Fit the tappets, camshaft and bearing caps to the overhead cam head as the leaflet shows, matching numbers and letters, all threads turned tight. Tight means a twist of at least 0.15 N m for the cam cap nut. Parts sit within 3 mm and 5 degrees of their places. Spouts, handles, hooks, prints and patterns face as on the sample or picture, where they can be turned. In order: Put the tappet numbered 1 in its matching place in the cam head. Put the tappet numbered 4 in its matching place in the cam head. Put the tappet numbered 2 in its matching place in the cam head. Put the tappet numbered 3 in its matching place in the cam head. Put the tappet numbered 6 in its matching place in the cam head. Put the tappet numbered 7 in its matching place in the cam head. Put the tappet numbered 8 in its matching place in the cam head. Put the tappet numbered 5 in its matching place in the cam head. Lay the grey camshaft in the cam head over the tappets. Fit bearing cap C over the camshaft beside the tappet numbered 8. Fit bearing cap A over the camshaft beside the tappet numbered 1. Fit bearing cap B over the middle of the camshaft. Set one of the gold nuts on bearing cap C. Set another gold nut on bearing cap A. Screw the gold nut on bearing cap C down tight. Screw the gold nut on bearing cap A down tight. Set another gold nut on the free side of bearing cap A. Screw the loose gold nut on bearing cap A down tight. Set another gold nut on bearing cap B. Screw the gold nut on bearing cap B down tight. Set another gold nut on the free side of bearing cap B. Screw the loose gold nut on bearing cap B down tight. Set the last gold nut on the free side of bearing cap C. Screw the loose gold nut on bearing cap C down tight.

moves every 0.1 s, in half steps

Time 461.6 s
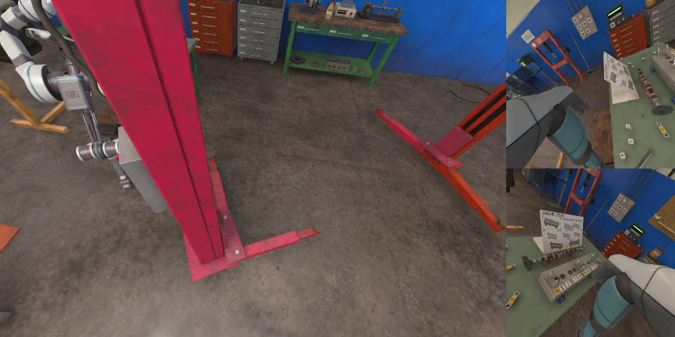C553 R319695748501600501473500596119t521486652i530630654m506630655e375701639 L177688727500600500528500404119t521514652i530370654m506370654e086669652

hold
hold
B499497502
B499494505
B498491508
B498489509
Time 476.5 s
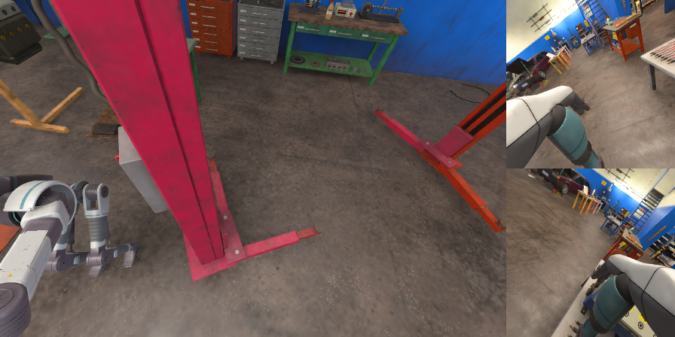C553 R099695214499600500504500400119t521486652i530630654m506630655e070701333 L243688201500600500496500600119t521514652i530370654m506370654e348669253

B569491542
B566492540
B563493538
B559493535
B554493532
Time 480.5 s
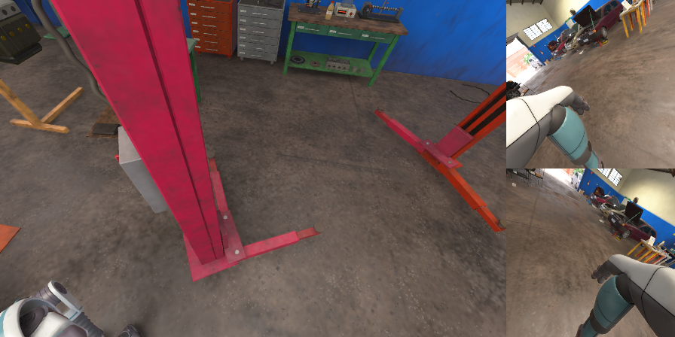C553 R289695013500600499570500429119t521486652i530630654m506630655e189701082 L405688100500600500430500571119t521514652i530370654m506370654e448669210

B573502551
B571501549
B569501547
B566501546
B563502544
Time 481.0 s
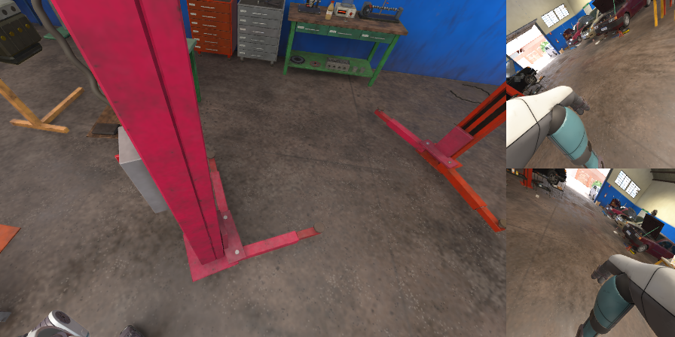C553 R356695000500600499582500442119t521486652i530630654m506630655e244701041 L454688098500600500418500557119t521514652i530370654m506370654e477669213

B559501542
B555501538
B550501535
B546500532
B540500529
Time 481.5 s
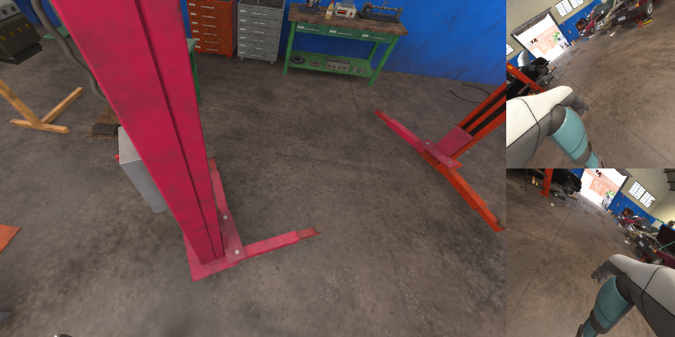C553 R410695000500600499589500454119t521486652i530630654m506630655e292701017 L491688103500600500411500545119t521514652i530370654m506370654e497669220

B535500524
B529500520
B523500516
B517500512
B510500507
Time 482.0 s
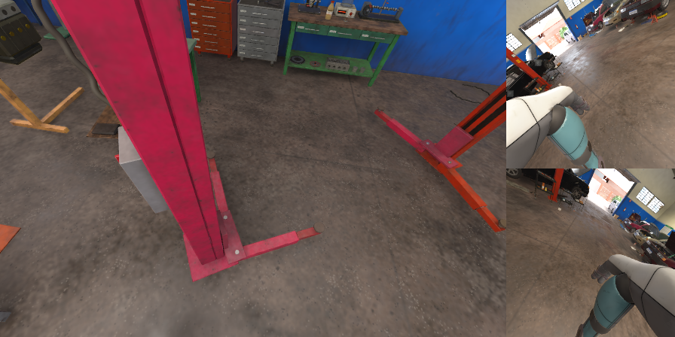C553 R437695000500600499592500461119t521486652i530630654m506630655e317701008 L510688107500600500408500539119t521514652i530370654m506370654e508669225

B504499503
B503499502
B507497505
B512495510
B518493515
